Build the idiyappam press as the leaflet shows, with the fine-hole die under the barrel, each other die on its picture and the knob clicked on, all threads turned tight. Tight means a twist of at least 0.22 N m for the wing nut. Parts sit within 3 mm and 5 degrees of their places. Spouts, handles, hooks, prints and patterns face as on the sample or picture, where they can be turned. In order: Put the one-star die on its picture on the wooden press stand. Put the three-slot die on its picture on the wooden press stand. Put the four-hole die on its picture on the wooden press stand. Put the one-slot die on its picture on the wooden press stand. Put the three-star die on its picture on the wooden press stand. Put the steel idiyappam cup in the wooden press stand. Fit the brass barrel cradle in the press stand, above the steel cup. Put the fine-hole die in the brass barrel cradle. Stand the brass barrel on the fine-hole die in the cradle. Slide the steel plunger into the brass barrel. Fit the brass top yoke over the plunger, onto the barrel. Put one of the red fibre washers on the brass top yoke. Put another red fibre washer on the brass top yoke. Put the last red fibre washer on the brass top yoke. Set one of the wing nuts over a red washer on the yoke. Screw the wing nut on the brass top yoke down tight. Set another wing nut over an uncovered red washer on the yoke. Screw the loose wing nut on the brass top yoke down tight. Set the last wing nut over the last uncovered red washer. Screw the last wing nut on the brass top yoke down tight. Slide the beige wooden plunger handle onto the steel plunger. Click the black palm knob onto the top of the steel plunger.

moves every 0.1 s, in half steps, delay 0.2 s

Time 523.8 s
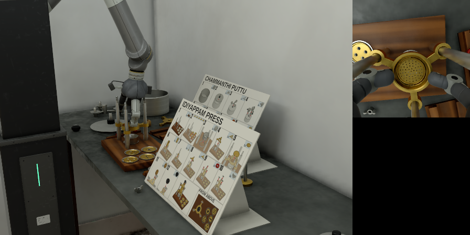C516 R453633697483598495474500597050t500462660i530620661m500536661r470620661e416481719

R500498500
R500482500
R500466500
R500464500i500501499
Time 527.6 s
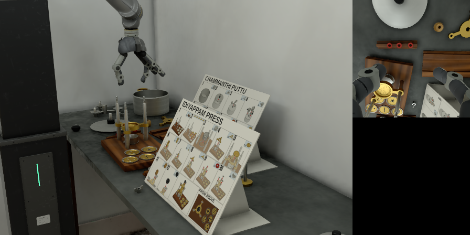C516 R454600748499600500592501538077t500445676i530621660m500545678r470624658e377470741

R499520594493574499500t500505500i500505496m500504501r500502498
R500520592493574499500m500504500
R503520592492574501500
R502520593493574502500
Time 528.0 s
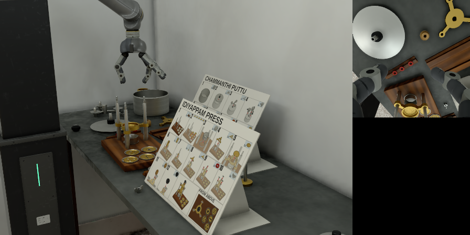C516 R454605771498600493597500475073t500450676i530624658m500546678r470624657e370486761

R502520593495574503500
R503518592496574505500i500502498
R502520591495574506500
R502520591496576507500
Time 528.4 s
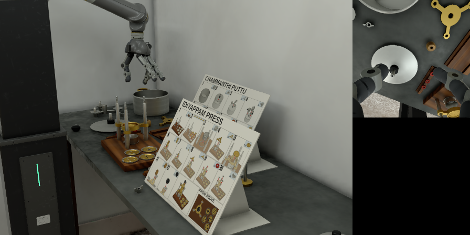C516 R454609790492599491573500431074t500450676i530623659m500548678r470624657e371504773

R505520590499576507500
R505520590499574507500
R503520589501574508500e536568510
R505518590502574507500
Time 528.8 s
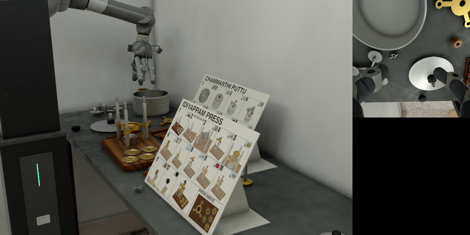C516 R454614810482598494523499403074t500450676i530623659m500548678r470624657e378521777

R505518590504574508500
R503518589506576508500
R504518588508576506500
R503516589508574506500
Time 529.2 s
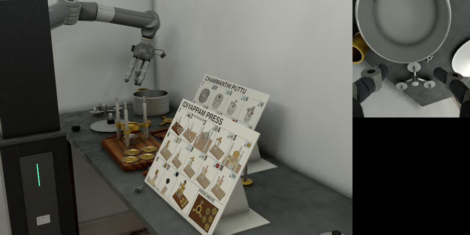C516 R454618830476597507467498406074t500450676i530623659m500548678r470624657e386534778

R503516589509574505500i500503497
R506516586509572502500
R505514578509566502500
R504512564509552502500
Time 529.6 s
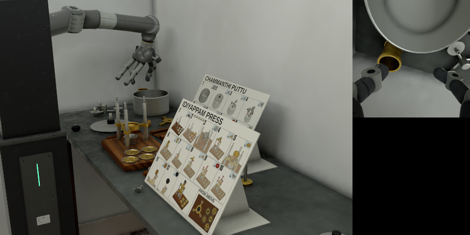C516 R454623852481595524418498442074t500450676i530622659m500548678r470624657e388542778

R505508544508538499500e482518509
R505502525507522498500e481510507
R505500510
R506496502503502497500
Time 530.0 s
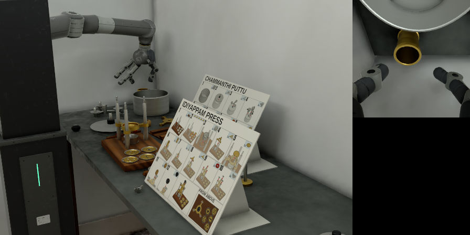C516 R454625861486594531407499463074t500450676i530622659m500548678r470624657e386547779

hold
hold
R501512498510500503500
R504526498520500507500
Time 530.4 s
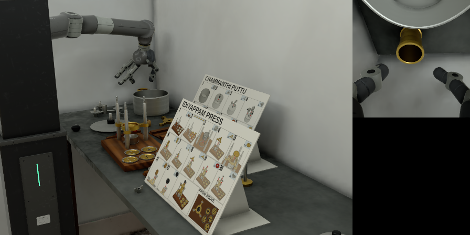C516 R454625861488594532407500464074t500450676i530622659m500548678r470624657e385546779

R504534498522500508500
R503534500519500506500
R501540498510500503500
R500542500
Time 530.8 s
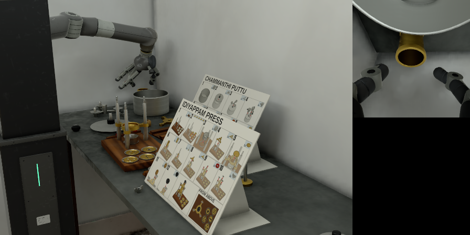C516 R455631861483587545407501464074t500450676i530622659m500548678r470624657e385547779

R500536500
R497524500
R498510499
R500502500
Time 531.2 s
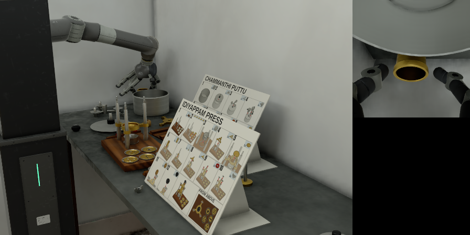C516 R455639861482587547407500464074t500450676i530622659m500548678r470624657e387551778

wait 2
Rt500504500i500502498m500496500
Rt500505500m500495500
Rt500505500m500495500
Rt500505500i500503497m500495500
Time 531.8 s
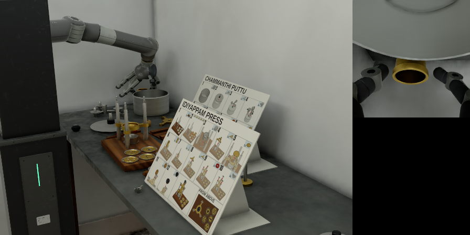C516 R455639861482587547407500464069t500452676i530622660m500545678r470624657e387552778

Rt500505500m500495500
Rt500505500m500495500
Rt500505500m500495500
Rt500505500m500495500
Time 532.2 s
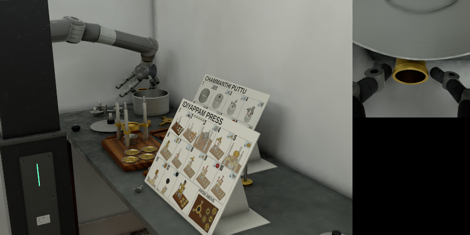C516 R455639861482587547407500464060t500457676i530621660m500540678r470624657e387552778

Rt500500499m500495500
Rt500501500m500499500
Rt500509498i500502498m500488497r500498502
Rt500517497i500498501m500478494r500496504
Rt500522495i500494504m500471491r500493506
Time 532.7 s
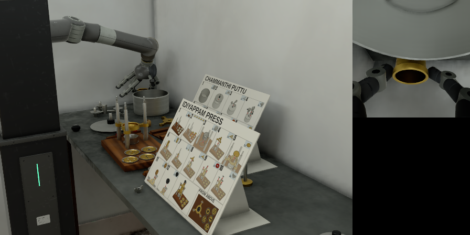C516 R455639861482587546407500464054t500459676i530621661m500536678r470624657e387552778

Ri500493505r500492506
Ri500495503m500470491r500492506
Ri500499501r500492506
Ri500501499r500492505
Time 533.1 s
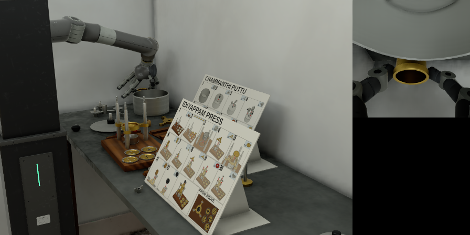C516 R455640861482587546407500464051t500461676i530608670m500535678r470616664e387552778

R500498500r500492505
R500486500i500501499r500492505
R500470500i500497502r500492505
R500448500i500495503r500492504
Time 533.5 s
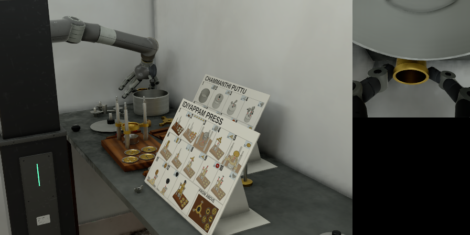C516 R455639861482587546407500464051t500461676i530608670m500535678r470606670e387551778

R498426499r500491504e488462505
R498404499e483452504
R498392499i500498501r500496502e486446501
R500398497e491448498
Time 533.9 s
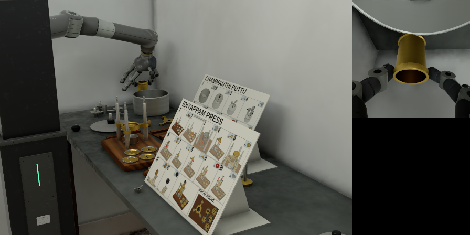C516 R455621861483587547407501464051t500461676i530603673m500535678r470596675e384543779

R497418495500498500500e496458499
R487450484500490500500i500498501
R475476468502482501500
R457490448500472503500
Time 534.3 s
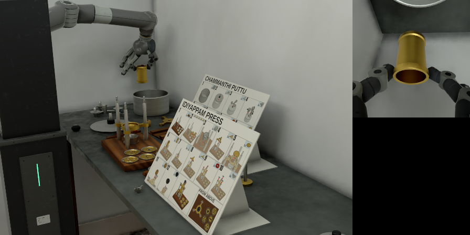C516 R454607860482587546408501461051t500461676i530602674m500535678r470595676e381533779

R446494433499464502500
R443498431500464500500i500498501
R447498439500466500500
R462494455497474500500
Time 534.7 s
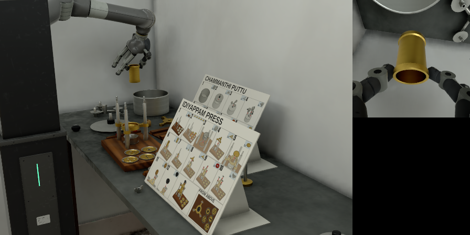C516 R443606846471586542419501441051t500461676i530600674m500535678r470595676e374524779

R478490471496484502500e494488498
R490492487499492502500
R495496496499496502500
hold
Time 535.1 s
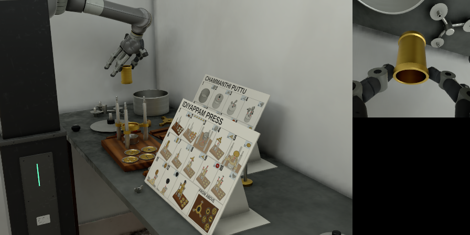C516 R437604839466586537428501431051t500461676i530599675m500535678r470595676e372520779

hold
B499500499
B492500493
R501498498 B480500481
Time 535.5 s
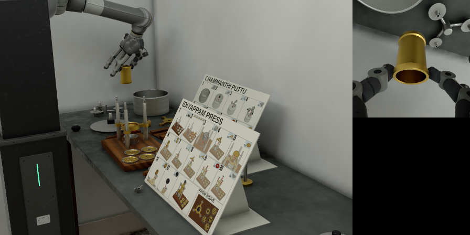C516 R437604839465587536428500431051t500461676i530599675m500535678r470595676e372520779

R508496494 B466501469
B454501459
B446502451
R500496497 B442502446
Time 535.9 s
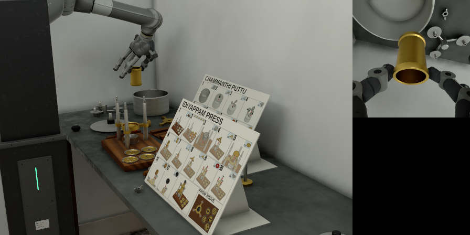C516 R458605819469587539422500438051t500461676i530599675m500535678r470595676e388520764

B442503445
R499498497 B446502448
B453502455
B464501465
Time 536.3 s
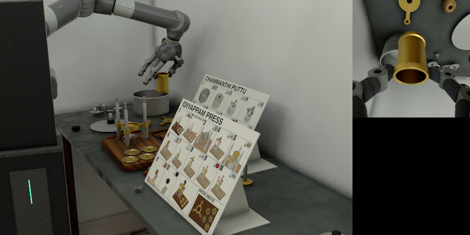C516 R491604776476586544413500452051t500461676i530599675m500535678r470595676e412520735

B477501477
R495498507 B490500492
B491500505
B481500518
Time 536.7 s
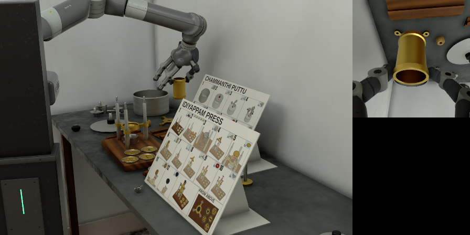C516 R502604756479586546409500458051t500461676i530599675m500535678r470595676e421520720

B466499532
R499494491 B453498545
R496496500 B445498552
B441497556
